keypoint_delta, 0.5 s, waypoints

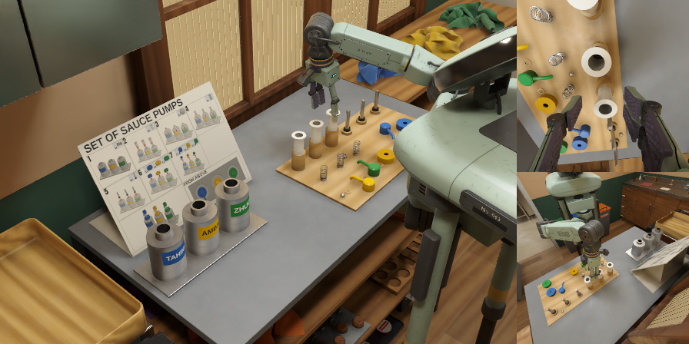R 173 883 1494, 13 99 11, -62 0 78, 56. Base. Camera 1042, -2 60 80, 100 3 0

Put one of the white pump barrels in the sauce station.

R500500500 B522514453
